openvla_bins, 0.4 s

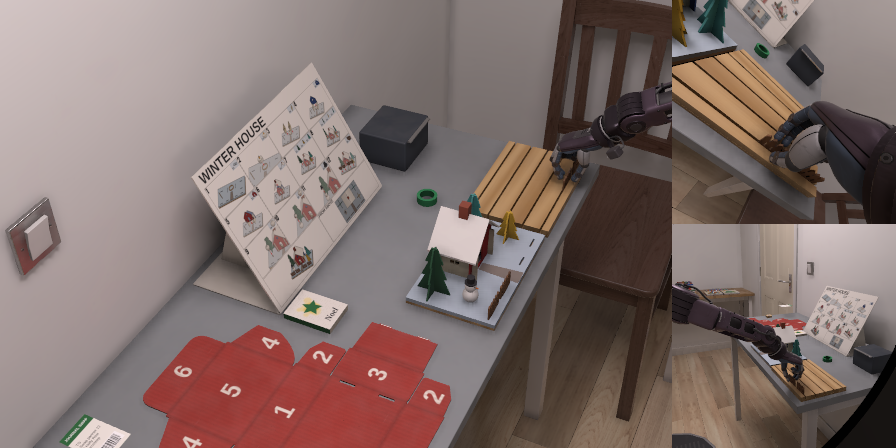R 471 -100 1996, -1 76 65, -88 -31 35, 14, tips 12 26 105, 20 52 105, 5 53 105, -9 33 55, -18 32 50. Base. Camera 1242, -5 -78 -63

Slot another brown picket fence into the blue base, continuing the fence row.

128 130 130 128 128 128 22 128 134 128 128 126 129 128 124 128 128 128 128 128 128 128 128 128 128
